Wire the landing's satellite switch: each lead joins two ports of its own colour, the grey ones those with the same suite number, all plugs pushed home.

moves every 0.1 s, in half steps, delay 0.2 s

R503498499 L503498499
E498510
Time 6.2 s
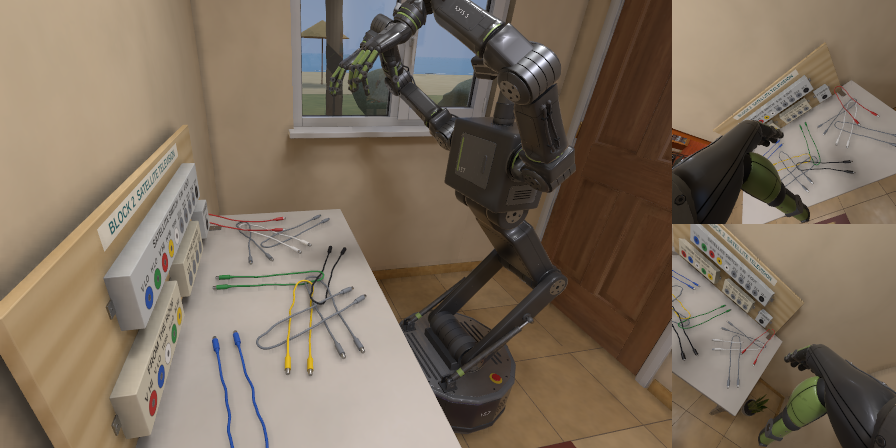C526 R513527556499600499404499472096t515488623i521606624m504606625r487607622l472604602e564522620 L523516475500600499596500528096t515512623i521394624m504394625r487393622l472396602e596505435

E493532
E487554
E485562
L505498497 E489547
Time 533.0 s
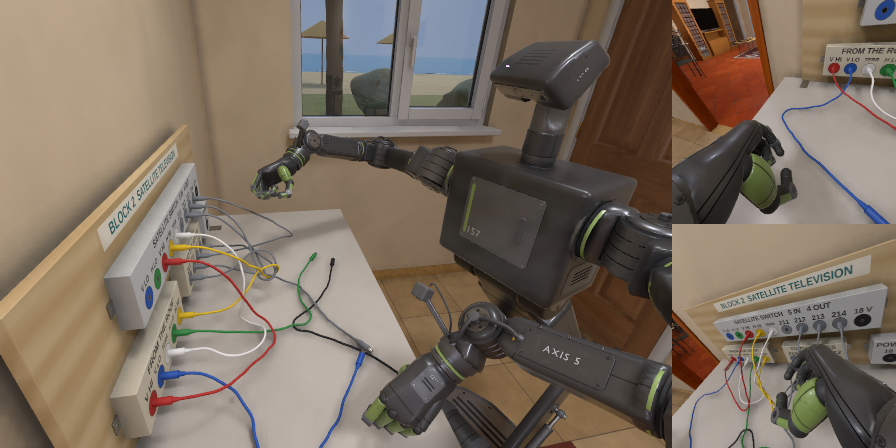C526 R462581447513558419401500484010t517529606i518565608m506544574r490540566l479539559e541573531 L519627342463587533567500574009t517470606i518435608m507456574r490460566l479461560e598563286

L504472500500512502500
L506442499500526500500
L510418497500536500500
L512404499502542500500e565430494
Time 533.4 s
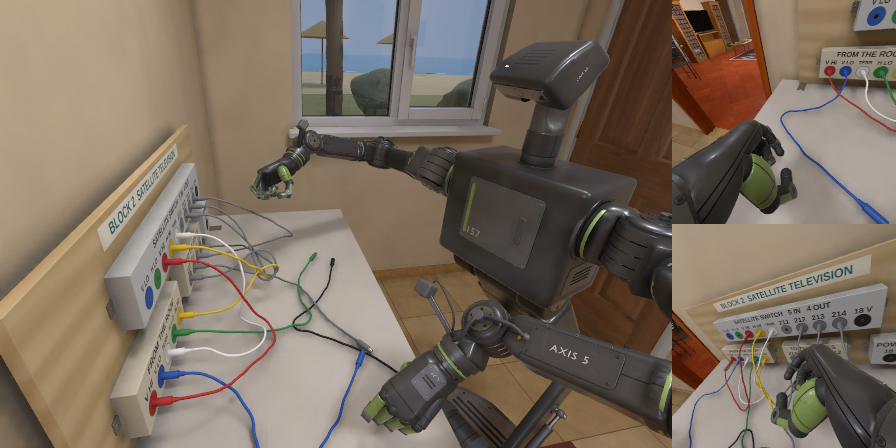C526 R461581447513558419401500484010t517529606i518565608m506544574r490540566l479539559e541573531 L519622342466587536574500568009t517470606i518435608m507456574r490460566l479461560e602559285

L512396499502546500500
L512394499500548500500
L514400499500548500500
L516404499500546500500e534480503
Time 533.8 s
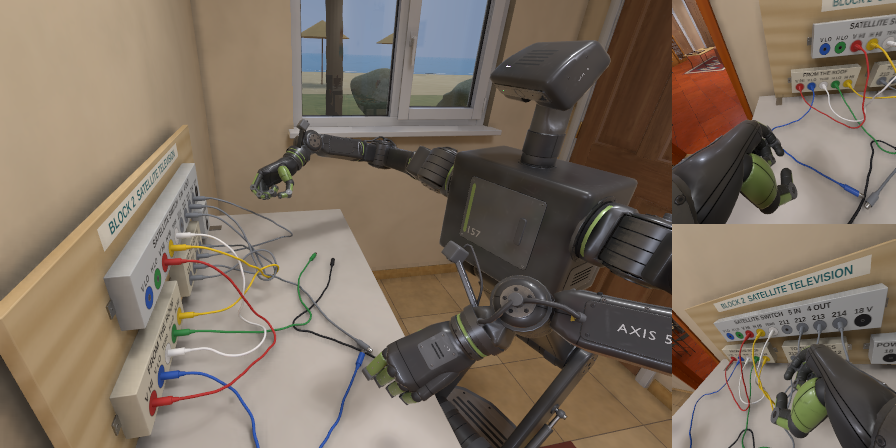C526 R462581447513558419401500484010t517529606i518565608m506544574r490540566l479539559e541573531 L522597342482587546594500535009t517471606i518435608m507456574r490460566l479461560e616545285

L524412498502546500500e526504498
L534426499502546498500
L538448499500540500500
L538470499500530500500
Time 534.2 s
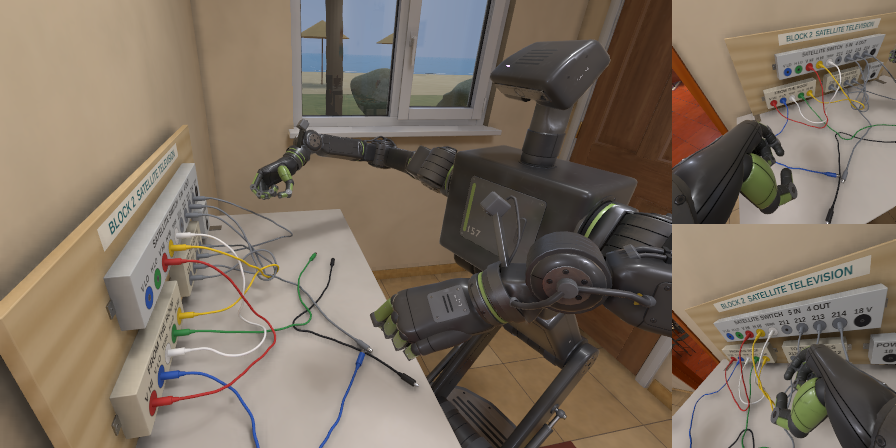C526 R462581447513558419401500484010t517529606i518565608m506544574r490540566l479539559e541573531 L527581342497587550600500507009t517471606i518435608m507456574r490460566l479461560e622543285

L532488499502520500500
L526496500502514500500
L536500499500516500500
L553500497500522500500
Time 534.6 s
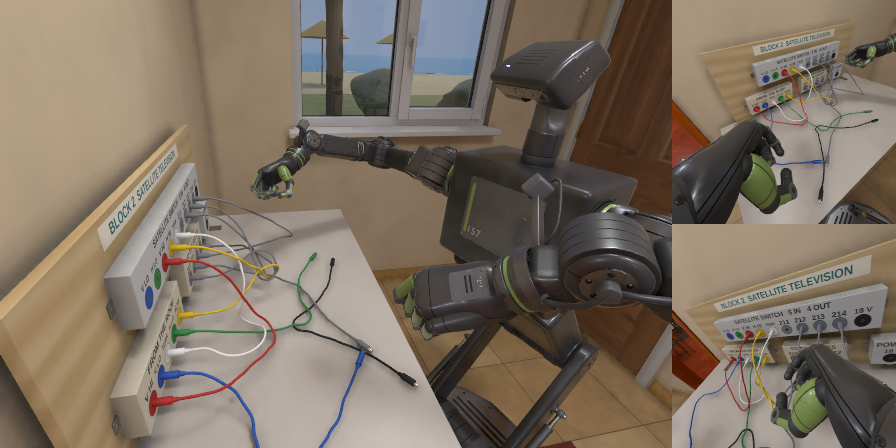C526 R462581447513558419401500484010t517529606i518565608m506544574r490540566l479539559e541573531 L534576342505587550599500489009t517471606i518435608m507456574r490460566l479461560e626546285

L558500497500526500500
L555498497500526500500
L534498497500516498500
L512498499500506498500
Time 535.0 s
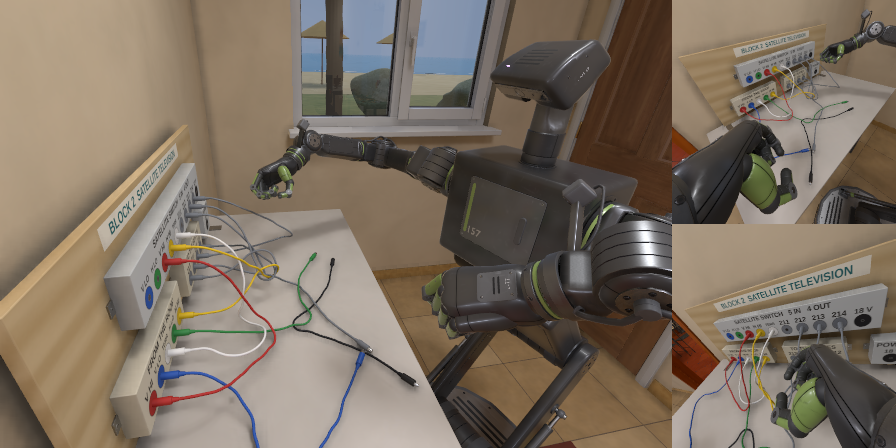C526 R462581447513558419401500484010t517529606i518565608m506544574r490540566l479539559e541573531 L547576341514587548596501470009t517471606i518435608m507456574r490460566l479461560e633550284

hold
L500500500
hold
hold
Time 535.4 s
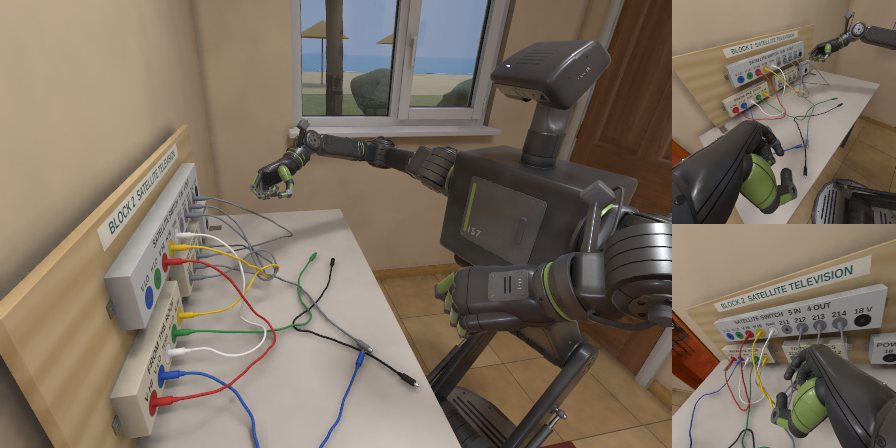C526 R462581447513558419401500484010t517529606i518565608m506544574r490540566l479539559e541573531 L548577342516587547595500469009t517471606i518435608m507456574r490460566l479461560e633550284

hold
L500500498
hold
L502500500
L502500500
hold
B500498500
B502490499
B505477497
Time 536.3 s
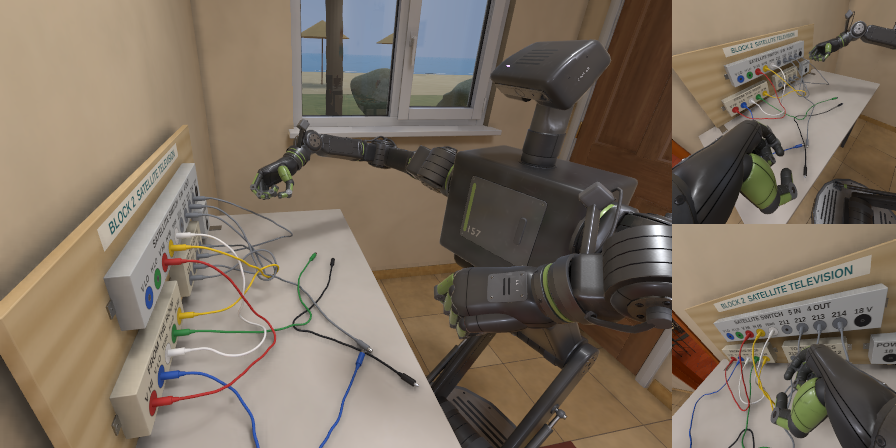C526 R462581447513558419401500484010t517529606i518565608m506544574r490540566l479539559e541573532 L548577342516587547595500469009t517471606i518435608m507456574r490460566l479461560e633550285

B508464496
B509454495
B510449495
B511448495
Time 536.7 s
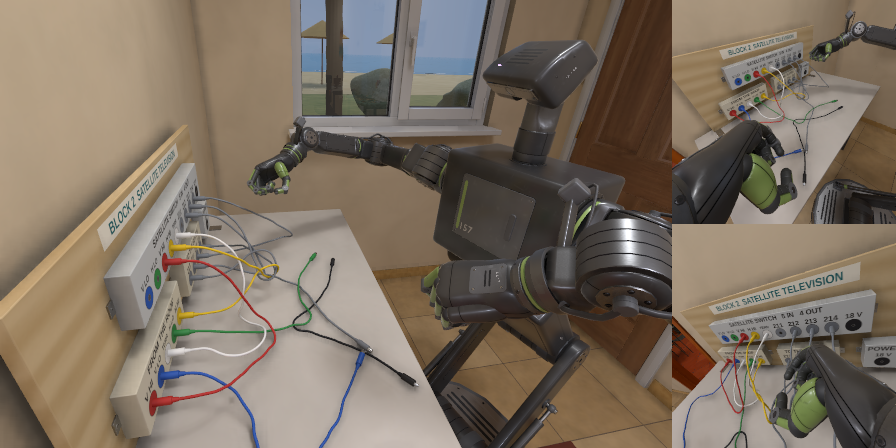C526 R455580457512558419401500485010t517529606i518565608m506544574r490540566l479539559e533573543 L540577350516586548595500468009t517471606i518435608m507456574r490460566l479461560e621550295

R504496496500500500500 B510451495
B508458495
B507469496
B504481498
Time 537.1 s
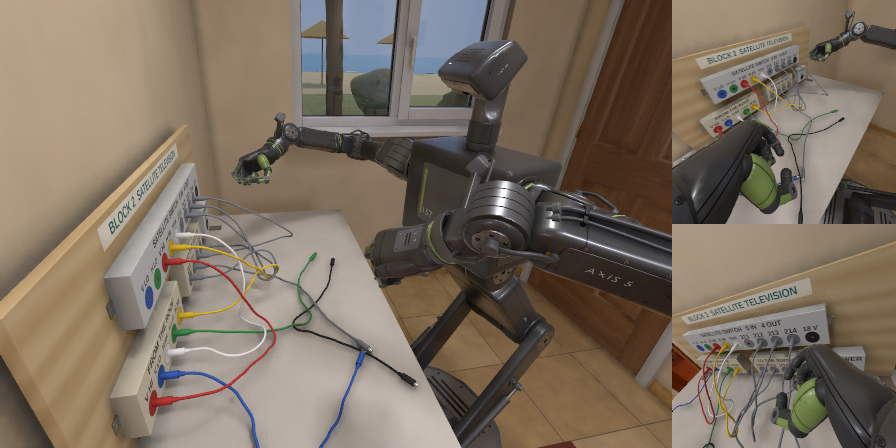C526 R439581478511557419401500486010t517529606i518565608m506544574r490540566l479539559e520573561 L523577370517587547594499467009t517471606i518435608m507456574r490460566l479461560e606550312

hold
hold
hold
hold
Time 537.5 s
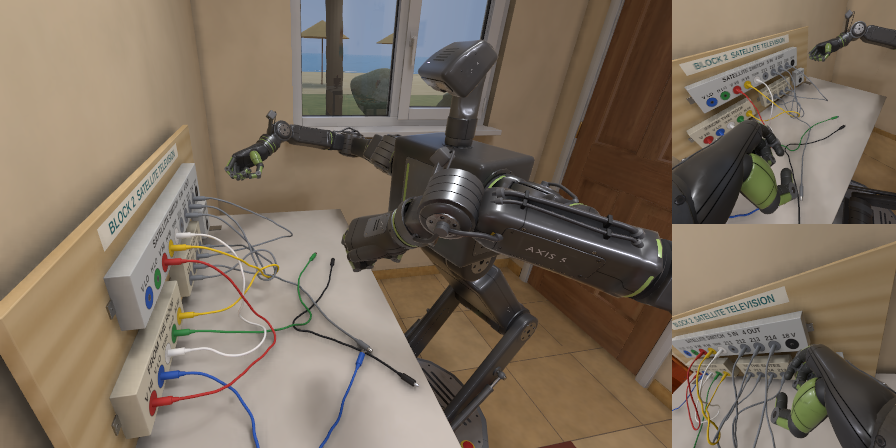C526 R435581484511557419401500487010t517529606i518565608m506544574r490540566l479539559e517573565 L518577376517587547594499466009t517471606i518435608m507456574r490460566l479461560e603551316

R496502506
hold
hold
hold
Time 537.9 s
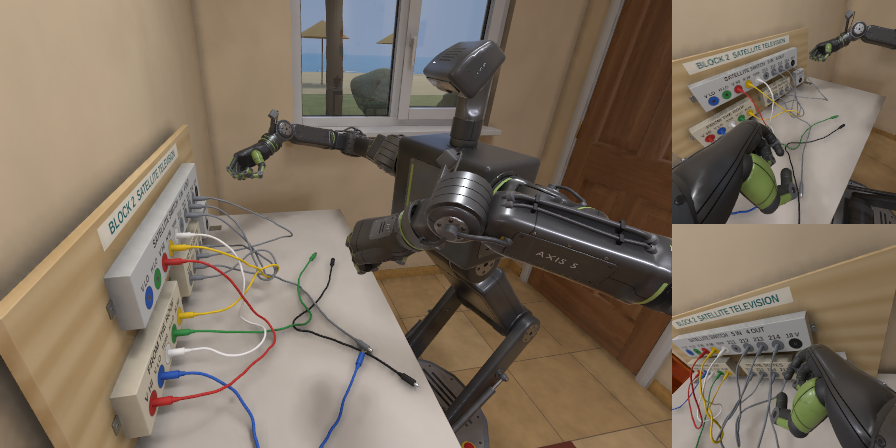C526 R436581484511557419401500487010t517529606i518565608m506544574r490540566l479539559e518573565 L519577375517587547594500466009t517471606i518435608m507456574r490460566l479461560e602550315

hold
L502526498
L502554498
L502578496
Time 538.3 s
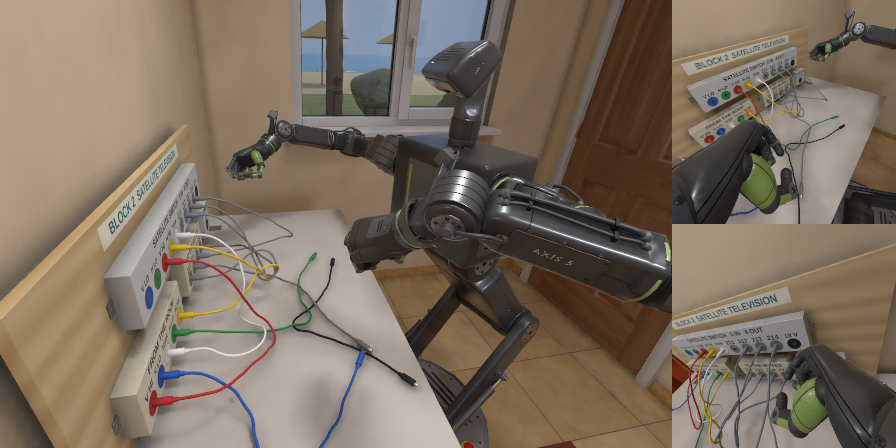C526 R436581484511557419401500487010t517529606i518565608m506544574r490540566l479539559e518573565 L518577375517587547594500466009t517471606i518435608m507456574r490460566l479461560e602551315

L502590496
L504600498
L504600496e498522500
L502598496e496518498
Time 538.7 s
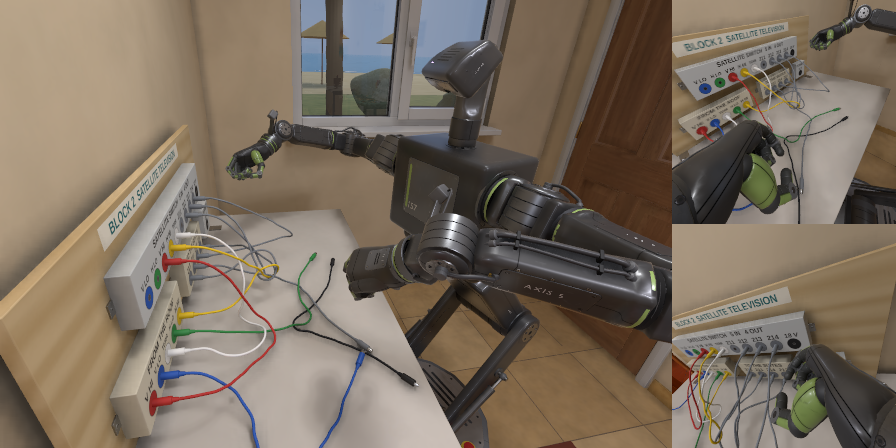C526 R436581484511557419401500487010t517529606i518565608m506544574r490540566l479539559e518573565 L519596375517586547594500466009t517471606i518435608m507456574r490460566l479461560e604557315

L502596496
L502592496
L502584496
L502570498
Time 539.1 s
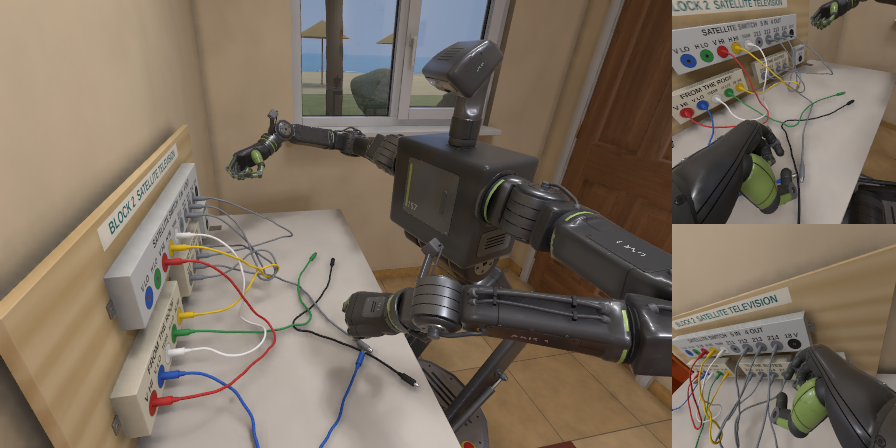C526 R436581484511557419401500487010t517529606i518565608m506544574r490540566l479539559e518573565 L519620374517586547594500466009t517471606i518435608m507456574r490460566l479461560e602562314

L502554498
L502528498
L502506498
hold
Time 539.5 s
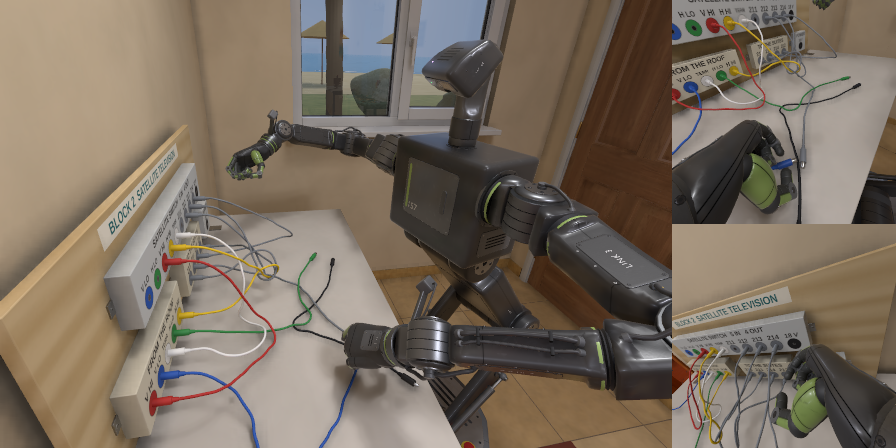C526 R436581484511557419401500487010t517529606i518565608m506544574r490540566l479539559e518573565 L519632374517586547594500466009t517471606i518435608m507456574r490460566l479461560e599566314

hold
hold
hold
L488514499500502500500
L478528499
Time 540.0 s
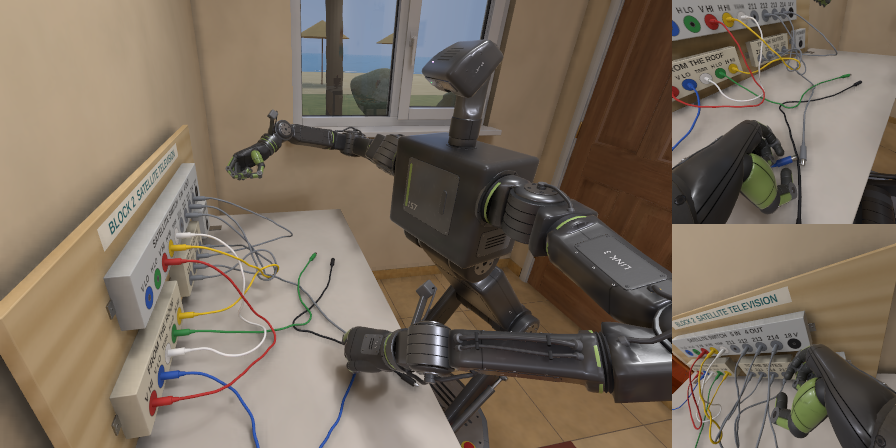C526 R436581484511557419401500487010t517529606i518565608m506544574r490540566l479539559e518573565 L519632374517586547594500466009t517471606i518435608m507456574r490460566l479461560e600566314

L482532497500502500500e468510500
L490530497500502500500e476508501
L496526498
L502524498
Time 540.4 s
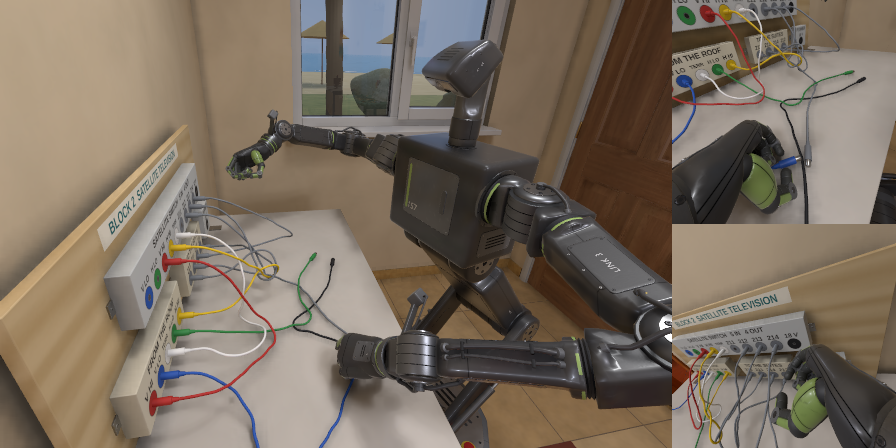C526 R436581484511557419401500487010t517529606i518565608m506544574r490540566l479539559e518573565 L516638374518586547594500465009t517471606i518435608m507456574r490460566l479461560e593568314

L502514500
hold
hold
Lt500495500i501505500
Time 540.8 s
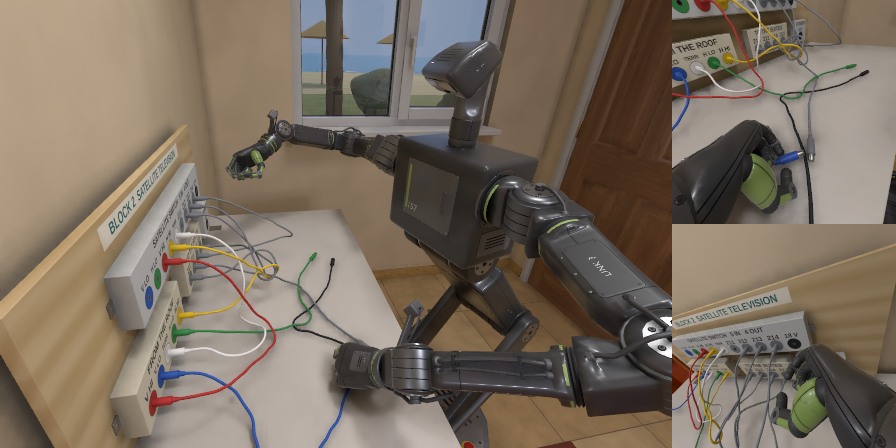C526 R436581484511557419401500487010t517529606i518565608m506544574r490540566l479539559e518573565 L515642374518586547593500464009t518471606i518436608m507456574r490460566l479461560e592570314

hold
hold
Li500505500
Li499500500
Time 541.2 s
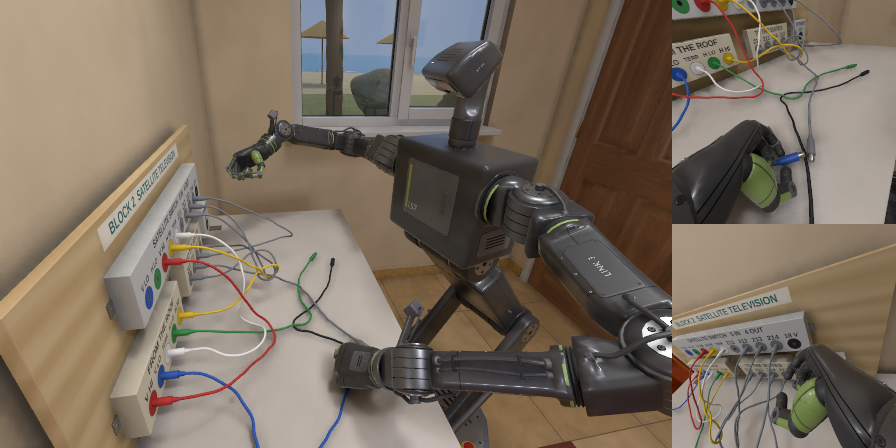C526 R436581484511557419401500487010t517529606i518565608m506544574r490540566l479539559e518573565 L515642374518586547593500464004t518467606i519440608m507456574r490460566l479461560e592570314

Lt500502500i500501500
Lt500494497i501507497m500500498r500500499l500499498
Lt501487493i503514492m500500497r500500497l500500497
Lt502482490i504517489m500500497
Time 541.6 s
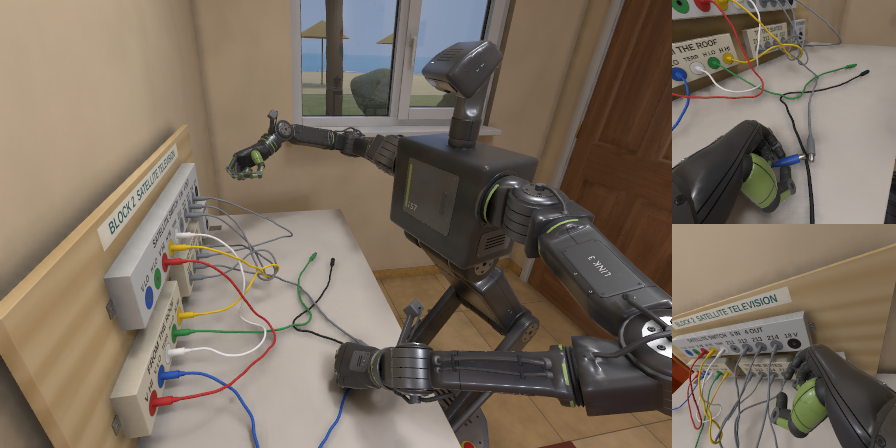C526 R436581484511557419401500487010t517529606i518565608m506544574r490540566l479539559e518573565 L515642374518586547593500464003t518467606i518441608m507456574r490460566l479461560e592570314

Lt502487493i503513493m500500497r500500497l501500497
Lt501491496i502509496m500500497r500500497
Lt500493497i501507497m500500497r500500497l501499497
Lm500500497r500500497
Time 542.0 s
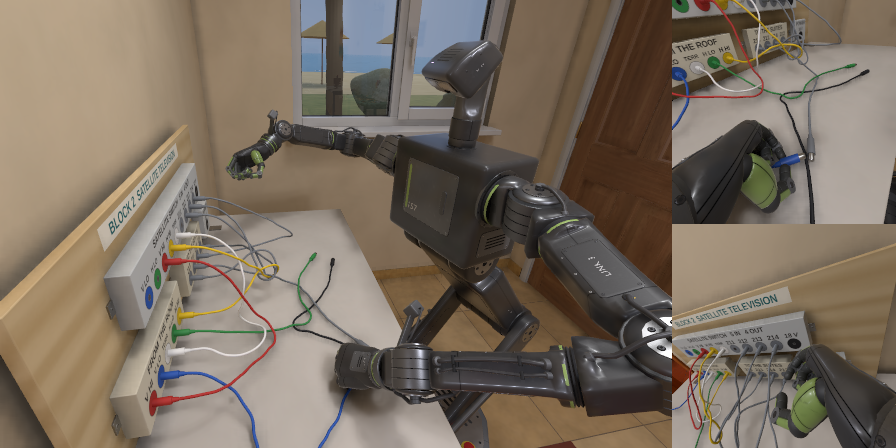C526 R436581484511557419401500487010t517529606i518565608m506544574r490540566l479539559e518573565 L516642374518586547593500464000t518465606i519443607m507456570r490460563l479461556e592570314

Lm500500497r500500497l500500498
L500490498m500500497l500500498
L498466498500496500500m500500497r500499498
L492442498500486500500
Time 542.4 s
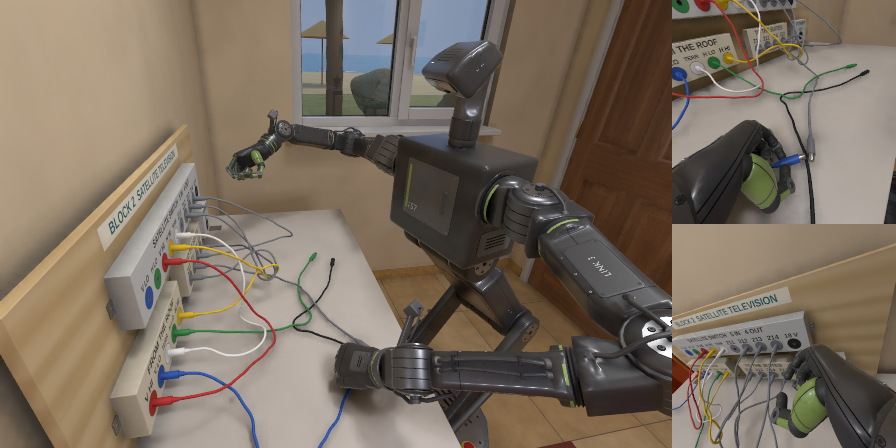C526 R436581484511557419401500487010t517529606i518565608m506544574r490540566l479539559e518573565 L516642374518586547593500464001t518465606i519443607m507456567r491460559l479460554e593570314

L482432497498468498500m500499498r499499499l500499499
Re500502500 L474432496498454496500e510450499
L470436496500450496500t501491495i502509495r499499499
L466442494502450494500t501489494i502511494m500500499l500499499e502474500
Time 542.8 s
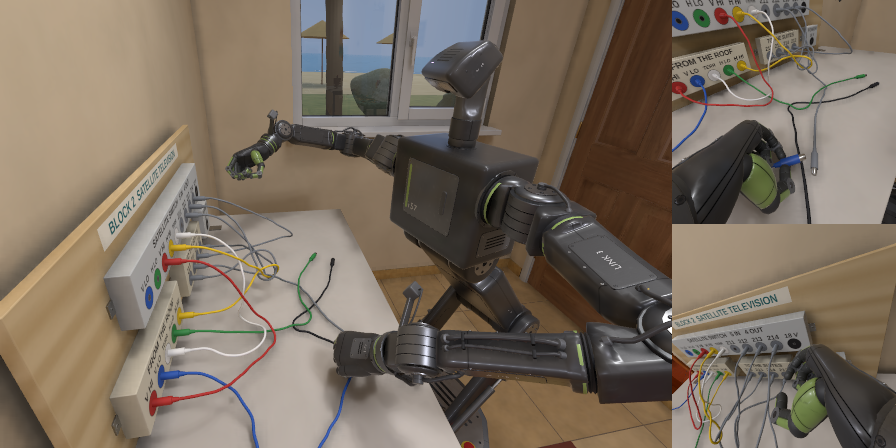C526 R436581484511557419401500487010t517529606i518565608m506544574r490540566l479539559e518573565 L512630373511587548598498481001t518465606i519443607m507455564r490459558l479460552e596562314

L460448494502448494500t502487493i503512493r500499499e492494500
L454450491500446494500t502485492i503514492r500499499e474492500
L448454491502444496500t502484490i503515490r500498499e456486503
L443456489502444496500t502483490i503516490
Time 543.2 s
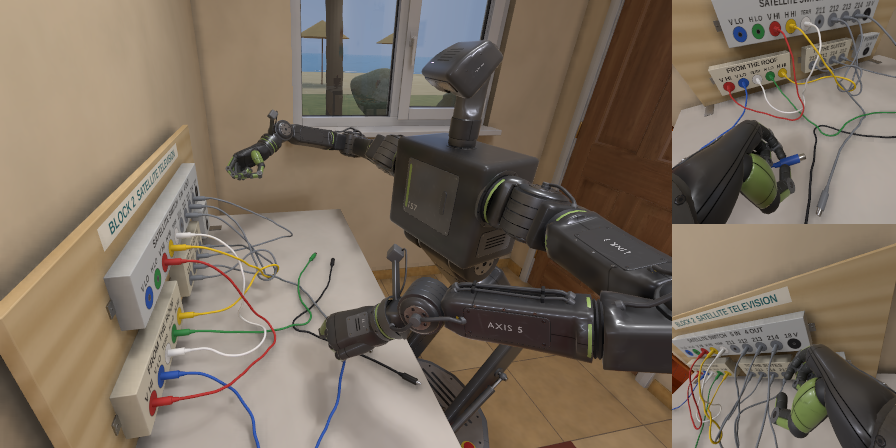C526 R436581484511557419401500487010t517529606i518565608m506544574r490540566l479539559e518574565 L504618372495587550598495519001t518465606i518444607m507455563r490458557l478459551e594558314

L440458490502444496500t503482489i504517489
L438460490504444496500t502484491i503516491
L440462490504444496500t502482489i503517489
L440462490504444496500t502486493i503513493
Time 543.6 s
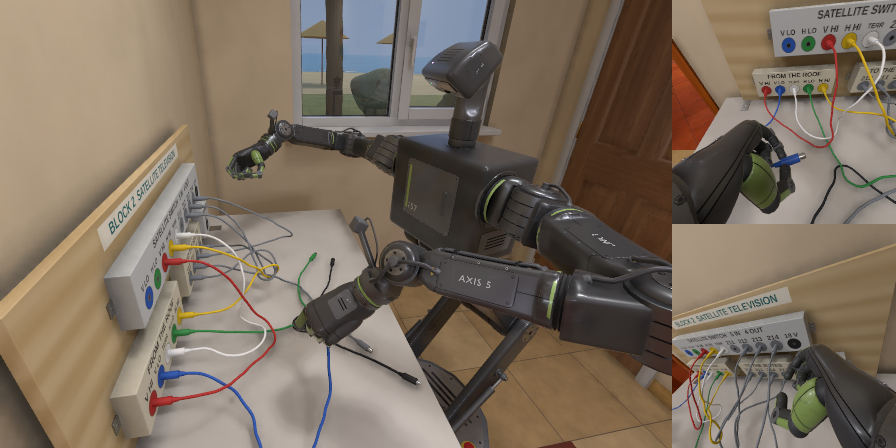C526 R436581484511557419401500487010t517529606i518565608m506544574r490540566l479539559e518574565 L490608370477586545581491558000t518465606i519444607m507455563r490457556l478458551e580554316

L438462490504446498500t502485492i503514492
L438464490504446498500t501490495i502510495l500499499e418468537
L440464490504446498500t501491496i502508496e417468545
L441462488504446498500t501490495i502509495e419474551
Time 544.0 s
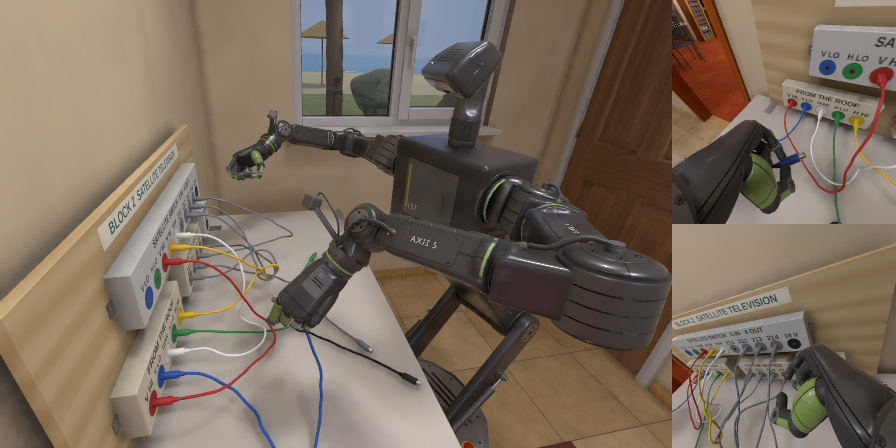C526 R436581484511557419401500487010t517529606i518565608m506544574r490540566l479539559e518573565 L475600368462586535551487585001t518465606i519444608m507455563r490457556l478458551e562548322

L440462490504446498500t501488494i502511493e423478555
L438462490504446500500t501491495i501508495e426476562
L436464490504448500500t501490495i501509495l500501501
L435472488504454500500
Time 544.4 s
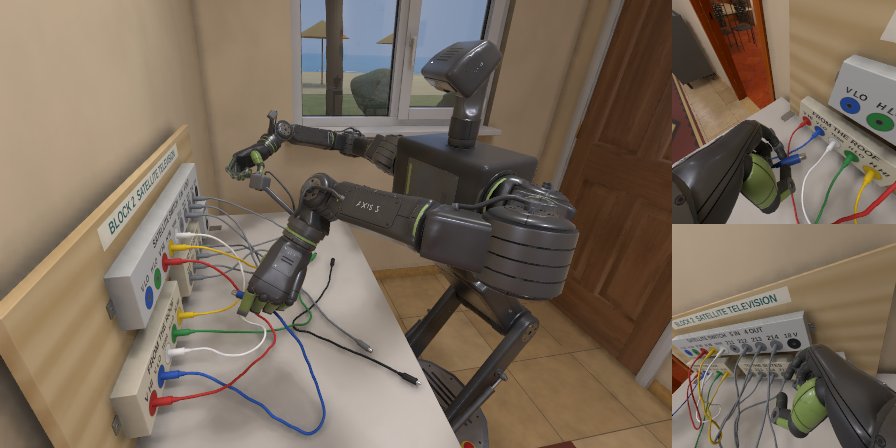C526 R436581484511557419401500487010t517529606i518565608m506544574r490540566l479539559e518573565 L460593365452585520511483598001t518465606i519444608m507455563r490457556l478458550e545543334

L435486488502466500500t501488494i501511494
L439500486500480500500t502486492i502512492
L445506487500490502500t502485491i503514491
L457508487t502483490i503515490
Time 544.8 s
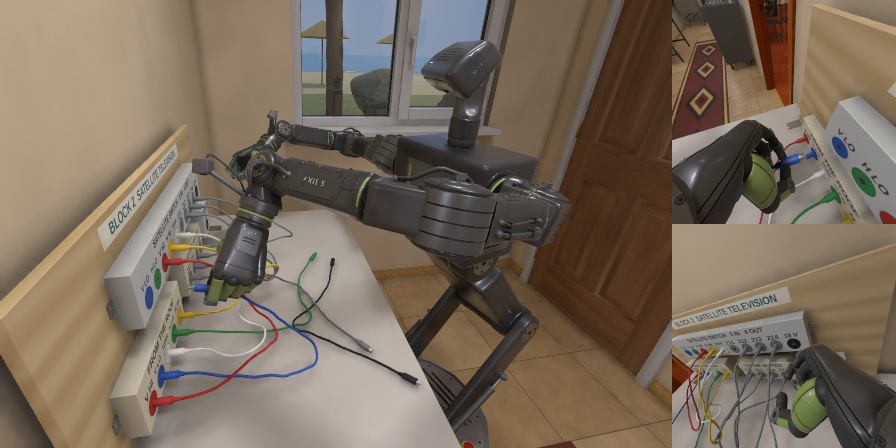C526 R436581484511557419401500487010t517529606i518565608m506544574r490540566l479539559e518573565 L445588363449585507481481596001t518465606i519444608m507455563r490457556l478458551e531543348

L479504491t503482489i504517489
Lt502484491i503515491
Lt501488494i502511494r500500499l501499499
Lt501492496i502508496m500499499
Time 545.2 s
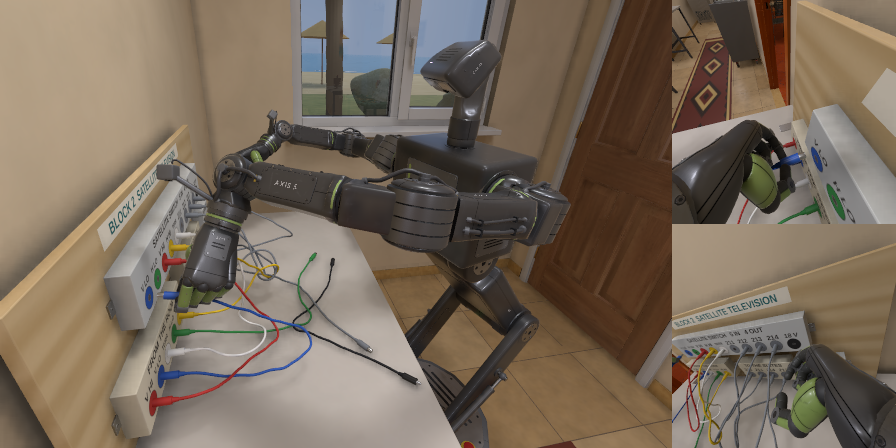C526 R436581484511557419401500487010t517529606i518565608m506544574r490540566l479539559e518573565 L437590361448585505479481596000t518465606i519444608m507455563r490457556l478458551e528546352

hold
hold
Li500508495m500500501l500500501
L504496500
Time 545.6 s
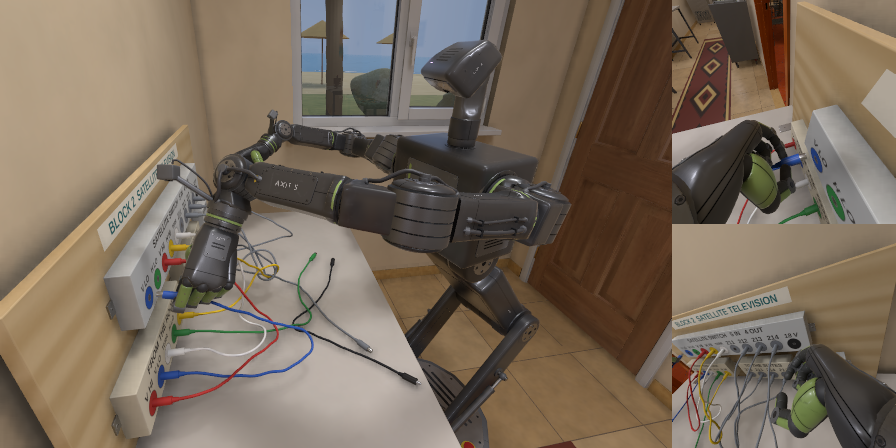C526 R436581484511557419401500487010t517529606i518565608m506544574r490540566l479539559e518573565 L437590361448585505479481596001t518466606i520444608m507454562r490457555l478458550e528546352

hold
hold
L502498500
L498502502502502496500
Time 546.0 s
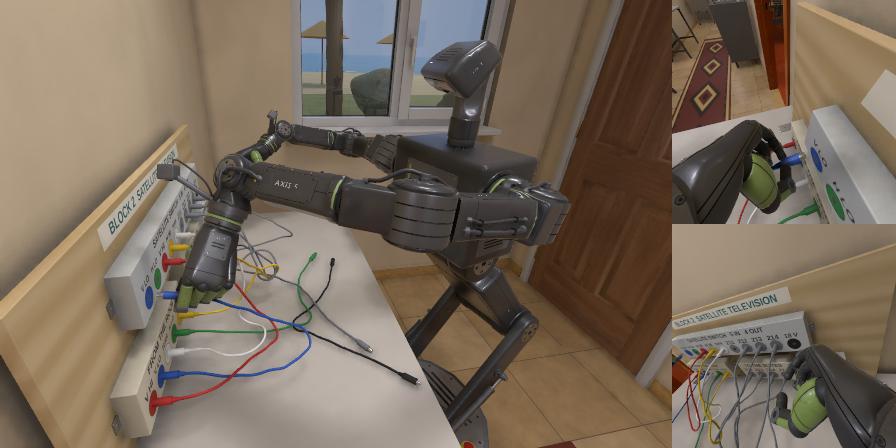C526 R436581484511557419401500487010t517529606i518565608m506544574r490540566l479539559e518573565 L437590361448585505479481596001t518466606i519444608m507454563r490457555l478458551e528545352

L494504506502502492500
L494504508500502492500
L494504506500502492500
L498502502
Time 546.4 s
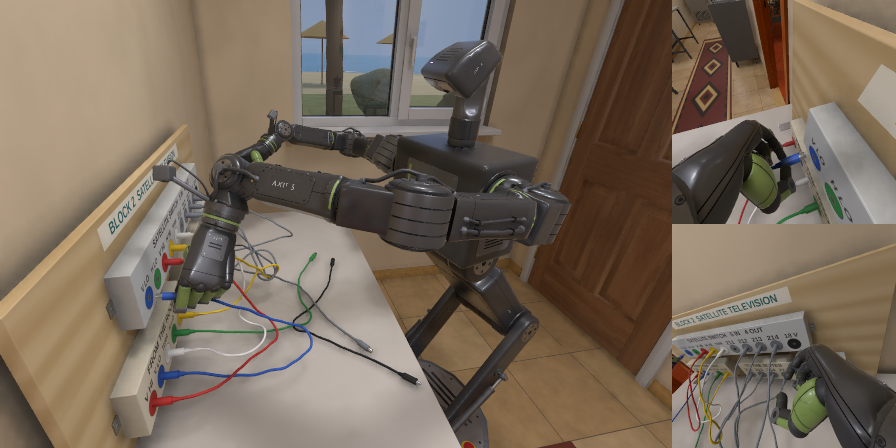C526 R436581484511557419401500487010t517529606i518565608m506544574r490540566l479539559e518573565 L436591362451587506479481596001t518466606i519444608m507454563r490457555l478458551e526546355

hold
hold
hold
hold
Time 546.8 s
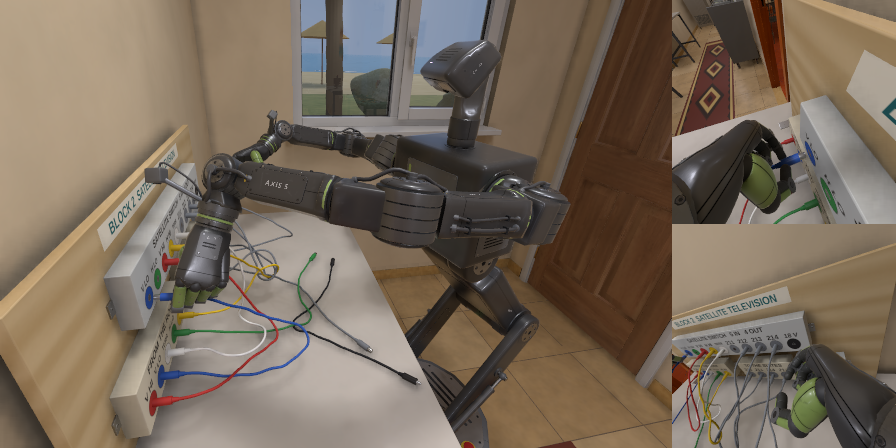C526 R436581484511557419401500487010t517529606i518565608m506544574r490540566l479539559e518573565 L435592362454588507479481596001t518466606i519444608m507454563r490457555l478458551e525547357

L502498500500502500500
L498498500
L494498498500504500500
L492498498
L494498498
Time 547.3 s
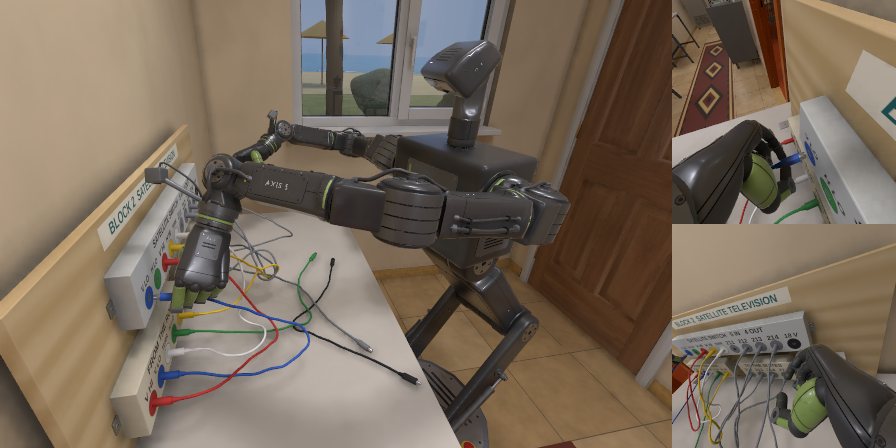C526 R436581484511557419401500487010t517529606i518565608m506544574r490540566l479539559e518573565 L435592362454588507480482596001t518466606i519444608m507454563r490457555l478458551e525547357

L496496498
L496494498
L496494498t501490496i502509495r500500501
L496494498t501488495i502511494
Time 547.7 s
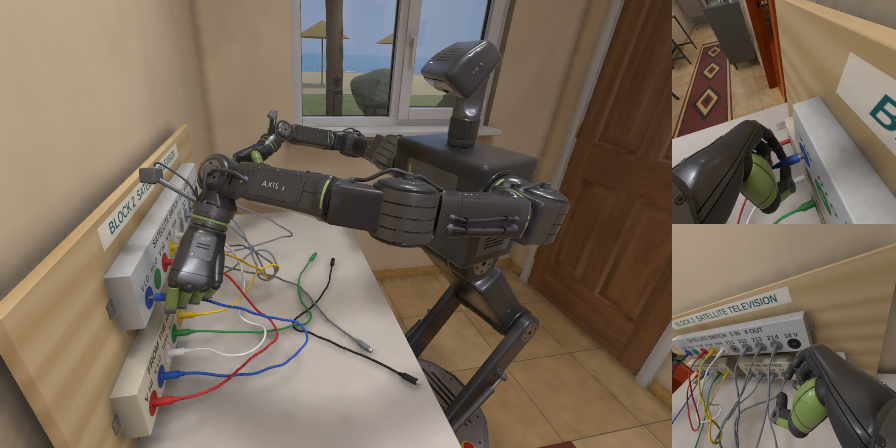C526 R436581484511557419401500487010t517529606i518565608m506544574r490540566l479539559e518573565 L433591362454588508481482597001t518466606i519444608m507454563r490457555l478458551e524547359

L496496500t502487493i502513492
Lt503485492i503514491
Lt503483491i503516490
Lt503482490i503518488
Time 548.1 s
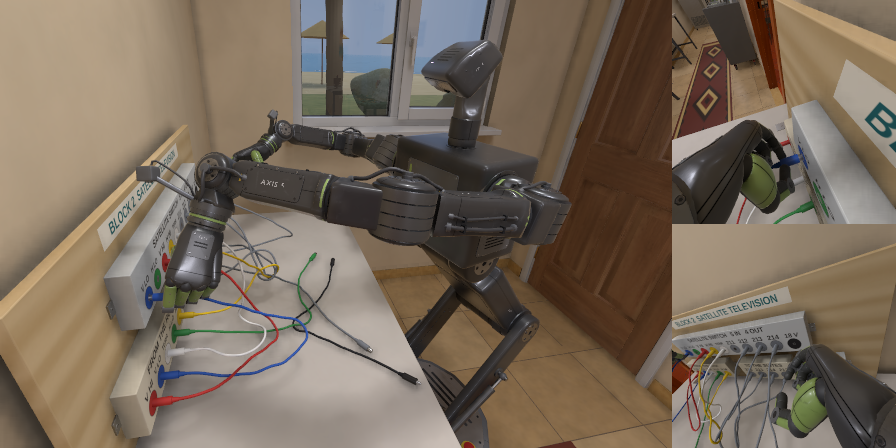C526 R436581484511557419401500487010t517529606i518565608m506544574r490540566l479539559e518573565 L432591362454588508481482596001t518465606i520443608m507454563r490457556l478458551e523547360

L500496500
L500496500500498502500t504478486i505521484l501501500
L498492500500492508500t505471478i507527477
L496490500497488512500t505470477i507527475
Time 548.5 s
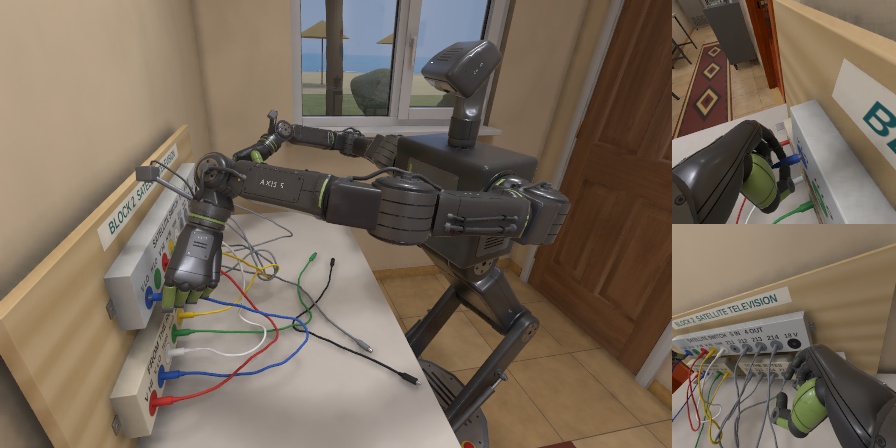C526 R436581484511557419401500487010t517529606i518565608m506544574r490540566l479539559e518573565 L432591362454588508481482596001t517465606i519444608m507454563r490457556l478458551e523547360

L492490500497490510500t506470476i508528474
L490490499
L488492499
L484492499
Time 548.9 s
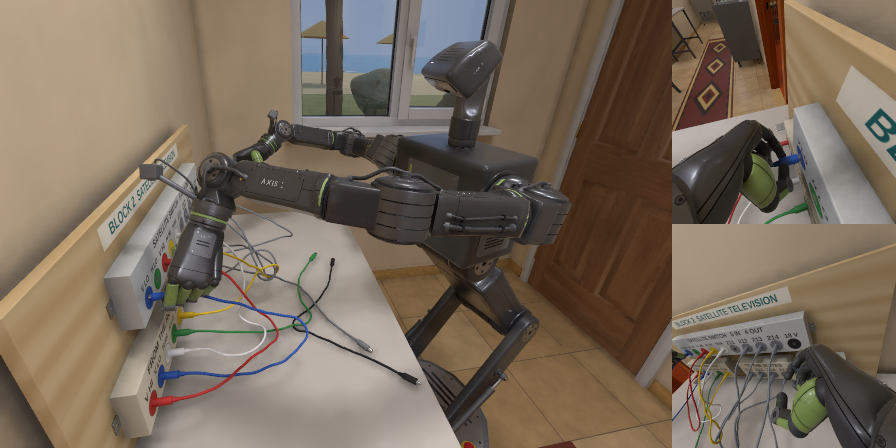C526 R436581484511557419401500487010t517529606i518565608m506544574r490540566l479539559e518573565 L431590362449586504476481595000t516463606i518442608m507454563r490457556l478459551e523548361

L484492497t507473478i508531473
L486492497
Lt507473477i508531474
L490492499
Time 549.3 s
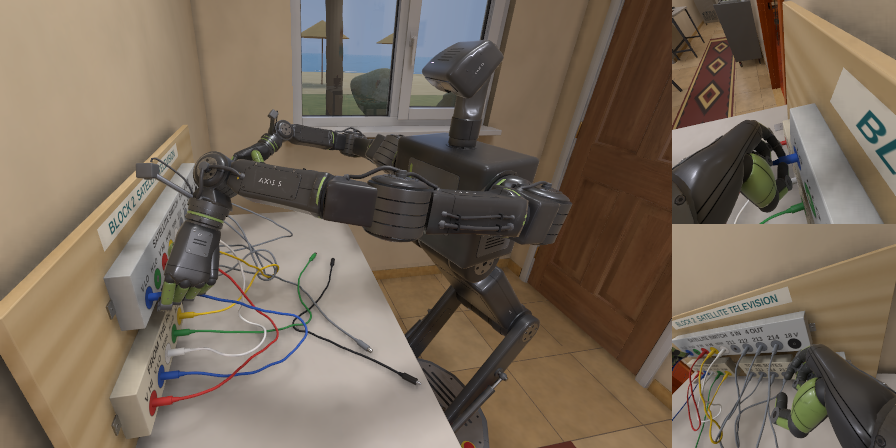C526 R436581484511557419401500487010t517529606i518565608m506544574r490540566l479539559e518573565 L430590362449586503475481595000t516461605i518440608m507454563r490457556l478459551e522548364

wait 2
L490492497
L492492498t504481486i505524485
L498494498t501495497i501507497
L502496498500500500500t500502500i500499500
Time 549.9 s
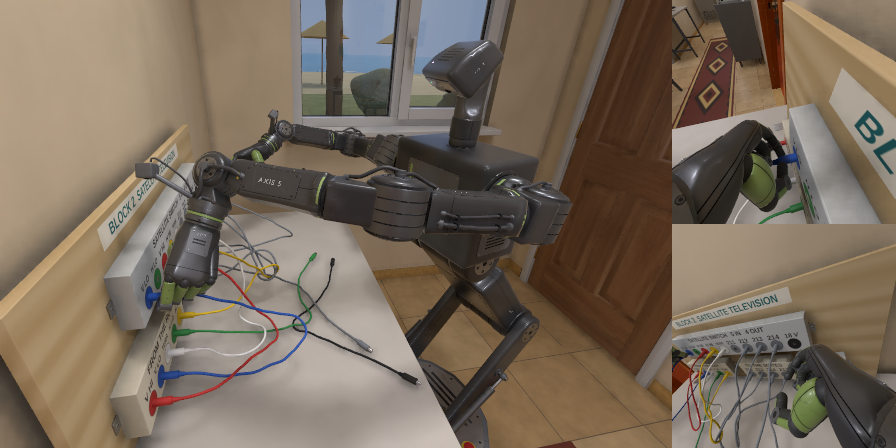C526 R436581484511557419401500487010t517529606i518565608m506544574r490540566l479539559e518573565 L430590362449586503475481595000t515461605i518440608m507454563r490457556l478459551e521548364

L504498498t500504500i499496500
L506492500t500507500i499493500m500500501r500501501l500500501
L520474503t502510502i499494499m500501505r500502503l500500503
L538456506t502507501i500498499m500502507r500501503l500501503
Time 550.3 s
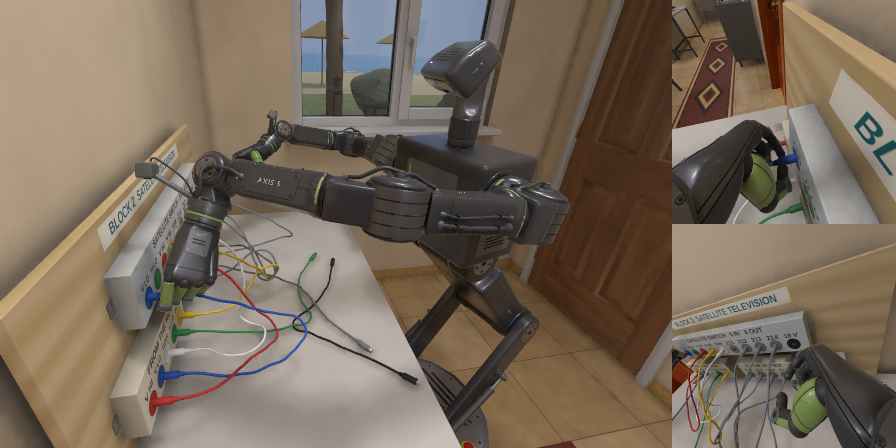C526 R435581484511557419401500487010t517529606i518565608m506544574r490540566l479539559e518573565 L430589363449586503475481595006t515466605i517435609m507454563r490457557l478459552e522548363

L560454510t502503500i500502499m500502507r500502506l501502505
L575462518500504500500t501500500m499500506r500501505l500501503
L580474531500512500500m499500504r500500504l500500503
L581490547498524498500m500500503r500500502l500500502
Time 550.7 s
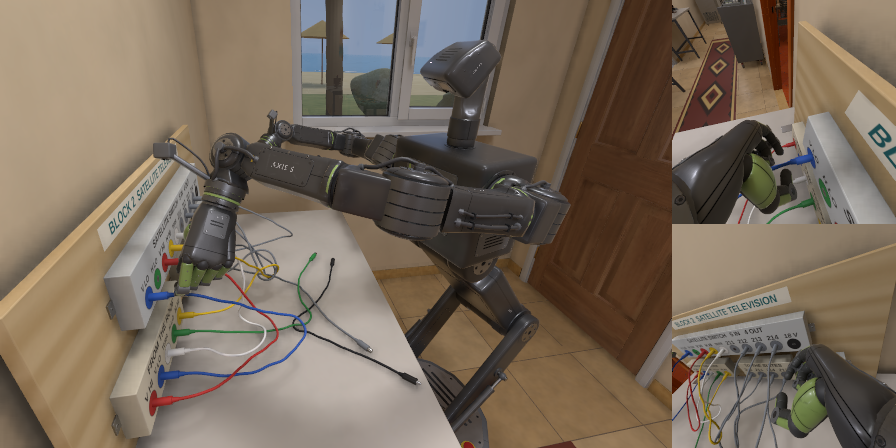C526 R436581484511557419401500487010t517529606i518565608m506544574r490540566l479539559e518573565 L441581365448585503476482595010t517471606i517435608m507457571r490460562l479460556e528542353

L572510564496536498500m500500502r500500502
L566524576496546500500
L561532580496552500500r500500502l500500501e520508473
L561534582496552500500e515506481
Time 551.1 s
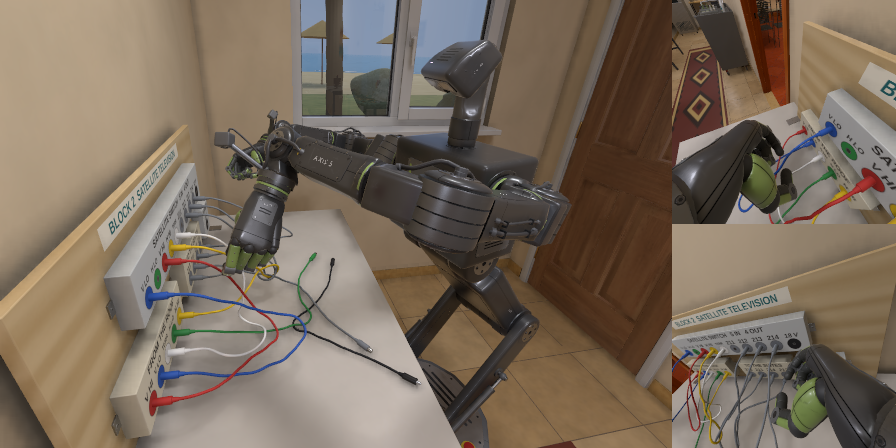C526 R436581484511557419401500487010t517529606i518565608m506544574r490540566l479539559e518573565 L457582379450586514501484599010t517471607i517435608m506456574r490459565l478460558e536541343

L559534582498552500500
L553534583498552500500
L547536585496554502500l501501501
L541542589496554502500e488518505
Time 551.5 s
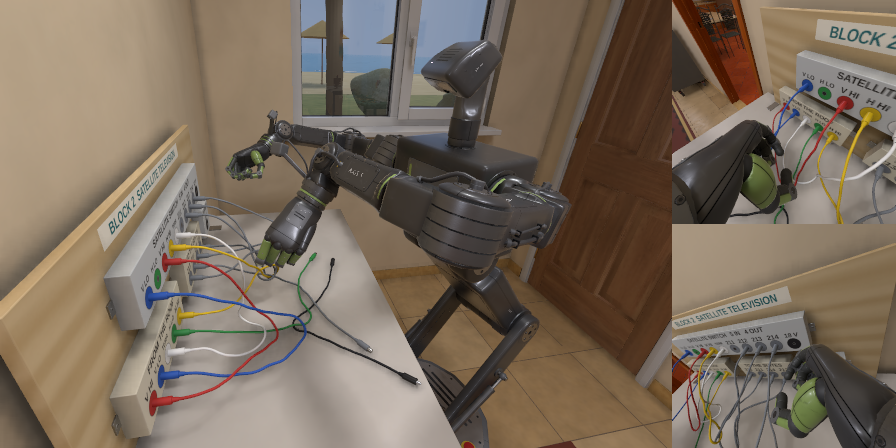C526 R436581484511557419401500487010t517529606i518565608m506544574r490540566l479539559e518573565 L470590397459586530539487591010t517471607i517435608m506456574r490459566l478460559e538544340

L531544590498554502500e481520515
L523546592498554504500e475526523
L517548591498552504500e470530528
L513548591498552504500e470534528
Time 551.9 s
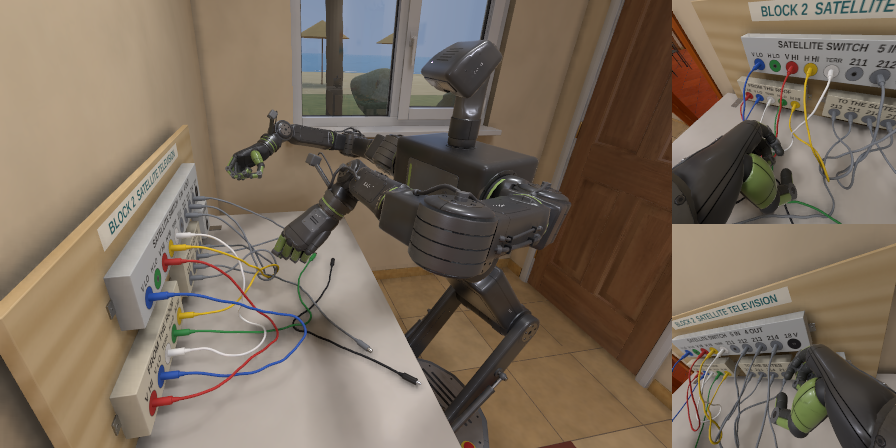C526 R436581484511557419401500487010t517529606i518565608m506544574r490540566l479539559e518573565 L477600418472587541573491568010t517471607i517435608m506456574r490460566l479461560e534549343

L509550591498552504500e470536530
L507550591500552504500e470536538
L507548591500552504500e472536538
Re500498500 L509550591500552506500e471536544
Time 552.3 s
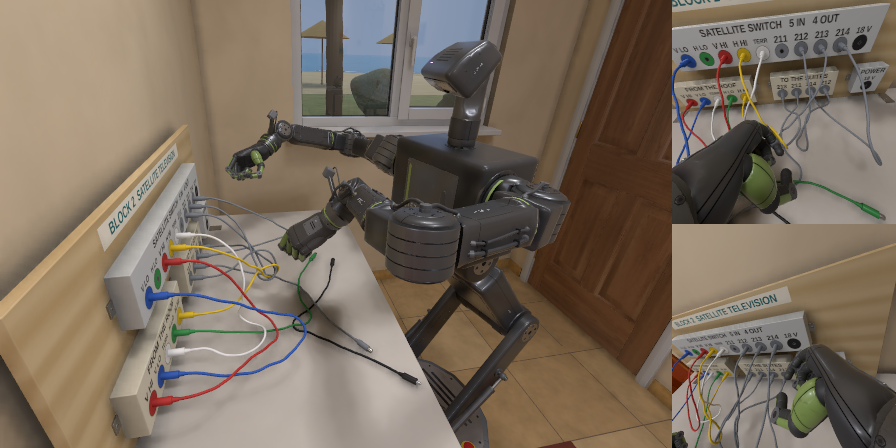C526 R436581484511557419401500487010t517529606i518565608m506544574r490540566l479539559e518573565 L480612439488587548594494534010t517471607i517435608m506456574r490460566l479461560e528556350

L511550585502548506500e473532546
L513548579502546504500
L518550575502546504500
L518544567502542504500e488558535
